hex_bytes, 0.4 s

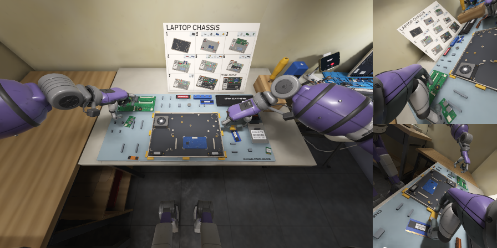R 196 464 252, 0 100 -8, -100 0 0, 10, tips 18 29 107, 18 64 108, 6 45 63, -10 42 56. L -250 428 312, 1 100 0, -51 1 -86, 36, tips 15 -12 112, 15 -81 113, 6 -43 74, -10 -40 66. Base. Head 0 60. Camera 511, 0 87 50, 100 0 0

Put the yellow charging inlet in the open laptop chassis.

4DBA6F8217FB7F37FCFFF8008008008008008008008008008008008008008008008008008009FA800800800800800800800800800800800800800800800800800
